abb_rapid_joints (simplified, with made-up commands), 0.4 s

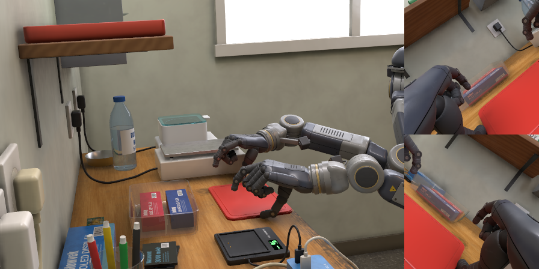R joints -51 58 76 93 14 -59 -70, 662 -80 38, 66 25 -71, 66 27 70, 45, tips 14 5 119, 15 87 120, 6 43 74, -10 40 66, -22 39 60. L joints 38 43 -53 93 31 -34 5, 662 121 39, 66 -26 -71, -65 27 -71, 45, tips 13 -5 119, 15 -87 120, 6 -44 74, -10 -40 66, -21 -39 60. Torso joints 319. Camera 926 1058 409, -18 -96 -23, -98 19 -5
T_ROB_R: MoveAbsJ [-51.0,58.5,76.2,92.9,13.6,-59.3,-69.8], v10, fine, tool0;
T_ROB_R: g_MoveTo 45.0;
T_ROB_R: Set_thumb [13.6,5.2,119.4];
T_ROB_R: Set_index [14.8,86.9,120.2];
T_ROB_R: Set_middle [6.5,43.4,74.3];
T_ROB_R: Set_ring [-10.0,40.0,65.9];
T_ROB_R: Set_little [-21.6,38.7,59.7];
T_ROB_L: MoveAbsJ [37.8,42.5,-53.3,92.8,31.4,-34.0,4.8], v10, fine, tool0;
T_ROB_L: g_MoveTo 45.0;
T_ROB_L: Set_thumb [12.9,-5.0,118.9];
T_ROB_L: Set_index [14.9,-86.5,120.2];
T_ROB_L: Set_middle [6.2,-43.6,74.4];
T_ROB_L: Set_ring [-10.0,-40.1,65.8];
T_ROB_L: Set_little [-21.0,-39.3,59.8];
Set_torso [318.9];

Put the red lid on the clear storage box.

T_ROB_R: MoveAbsJ [-47.7,66.0,71.7,91.0,5.6,-61.8,-66.0], v150, fine, tool0;
T_ROB_R: g_MoveTo 46.3;
T_ROB_R: Set_thumb [18.4,5.1,119.7];
T_ROB_R: Set_middle [6.5,43.5,74.4];
T_ROB_R: Set_ring [-10.1,39.8,66.2];
T_ROB_R: Set_little [-21.3,38.7,59.8];
T_ROB_L: MoveAbsJ [33.9,51.5,-49.3,90.8,33.7,-39.4,8.5], v150, fine, tool0;
T_ROB_L: g_MoveTo 45.8;
T_ROB_L: Set_thumb [18.7,-4.7,119.0];
T_ROB_L: Set_index [14.8,-86.4,120.1];
T_ROB_L: Set_ring [-10.0,-40.6,65.3];
T_ROB_L: Set_little [-20.6,-39.4,59.9];
